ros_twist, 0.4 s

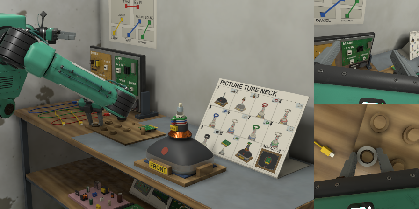R 529 27 26, 28 17 -95, 49 -87 -1, 44. L 556 261 397, 85 -52 -10, -52 -85 -2, 110. Base. Camera -538 -1754 637, 61 76 -25, 78 -62 0

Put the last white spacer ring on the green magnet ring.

right_twist: {linear: {x: 0.001, y: -0.002, z: 0.019}, angular: {x: 0.00, y: 0.00, z: 0.00}}
right_gripper: {position: 0.034}
left_twist: {linear: {x: 0.000, y: 0.000, z: 0.000}, angular: {x: 0.00, y: 0.00, z: 0.00}}
left_gripper: {position: 0.110}
cmd_vel: {linear: {x: 0.000, y: 0.000}, angular: {z: 0.000}}
